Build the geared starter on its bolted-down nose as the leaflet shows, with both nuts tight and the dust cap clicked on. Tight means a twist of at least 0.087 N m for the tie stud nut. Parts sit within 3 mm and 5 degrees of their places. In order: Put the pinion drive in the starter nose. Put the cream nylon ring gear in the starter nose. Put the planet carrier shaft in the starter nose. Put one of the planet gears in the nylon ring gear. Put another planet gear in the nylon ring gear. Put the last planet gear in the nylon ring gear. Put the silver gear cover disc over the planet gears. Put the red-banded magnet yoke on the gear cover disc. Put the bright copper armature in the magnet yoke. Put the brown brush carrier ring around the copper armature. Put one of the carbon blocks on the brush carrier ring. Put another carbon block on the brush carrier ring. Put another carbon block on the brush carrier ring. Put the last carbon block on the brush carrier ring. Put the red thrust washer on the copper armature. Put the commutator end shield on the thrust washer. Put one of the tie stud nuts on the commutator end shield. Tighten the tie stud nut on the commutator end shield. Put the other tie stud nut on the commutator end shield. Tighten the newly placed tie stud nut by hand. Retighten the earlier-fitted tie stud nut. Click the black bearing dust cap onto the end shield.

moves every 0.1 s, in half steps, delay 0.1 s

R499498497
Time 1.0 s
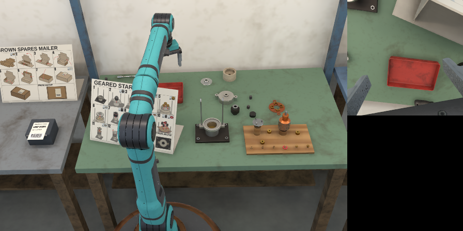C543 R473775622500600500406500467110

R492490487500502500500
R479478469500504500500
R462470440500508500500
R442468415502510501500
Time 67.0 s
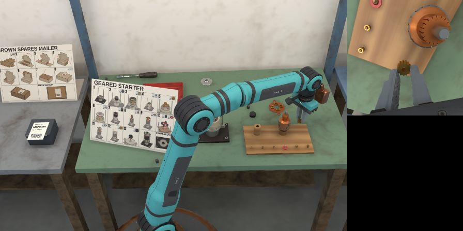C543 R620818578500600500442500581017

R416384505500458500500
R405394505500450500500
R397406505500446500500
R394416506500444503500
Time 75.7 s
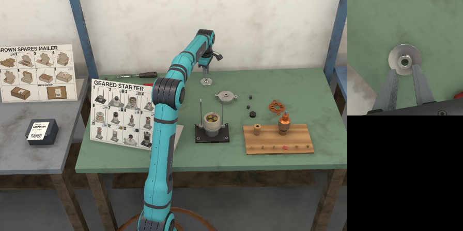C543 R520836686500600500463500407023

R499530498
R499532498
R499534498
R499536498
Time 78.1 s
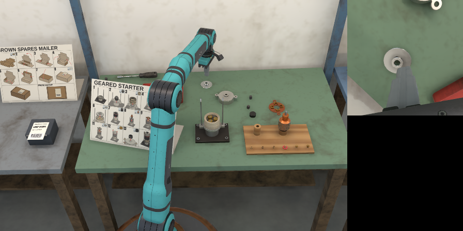C543 R520825672500600500457500410000

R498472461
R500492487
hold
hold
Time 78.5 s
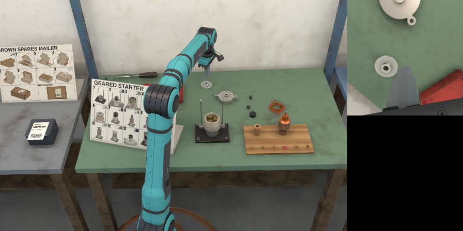C543 R520819663500600500454500411000

R497496524500510500540
R496498552500522500540
R495508580500534500536
R494522589500538500500
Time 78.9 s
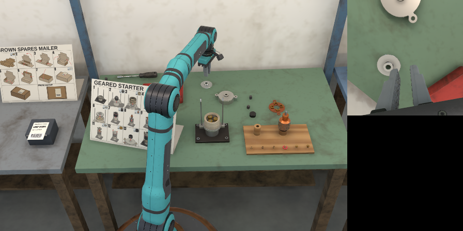C543 R520819666500600500449500414028

R495542573500530500500
R498560547502520499500
R498570520
R498568504
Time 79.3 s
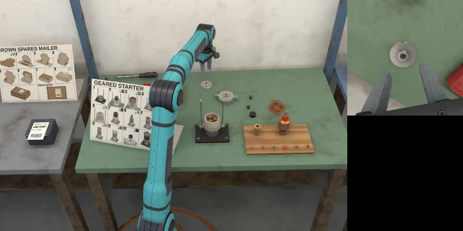C543 R520825679500600500435500424042

R499548499
R499524499500500500500
hold
hold
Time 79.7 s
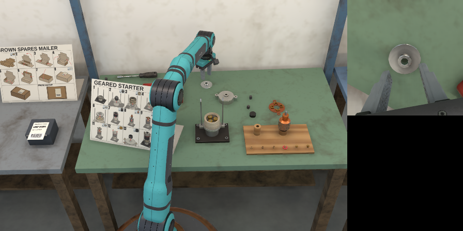C543 R520834680500600500433500425042

hold
R499524499
R500550500
R500566500
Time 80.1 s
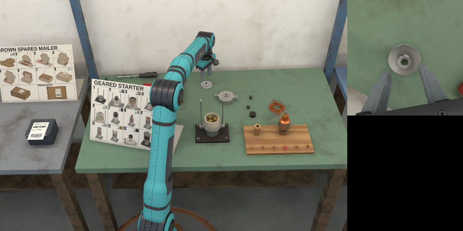C543 R520838680500600500433500425042

R500562497
R499540496
R499520496
hold
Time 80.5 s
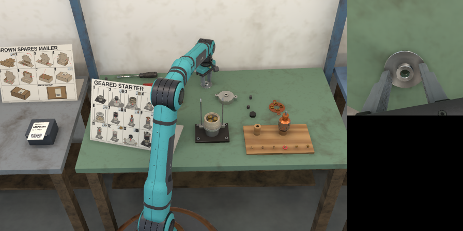C543 R520846680500600500433500425042

hold
hold
R499498499500500500460
R499498499500500500460
R499496499500500500460
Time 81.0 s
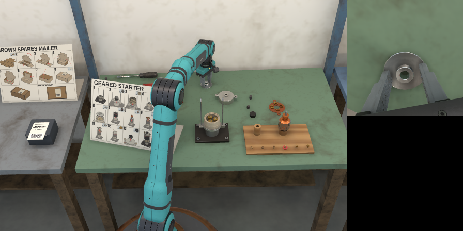C543 R520847680500600500433500425029

hold
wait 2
R500492497
R499468496
R499438490
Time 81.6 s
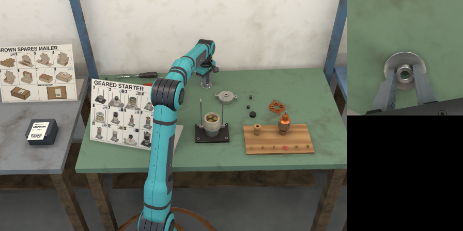C543 R520847680500600500433500425025

R499410469
R500396443
R500394416500502500500
R501398400
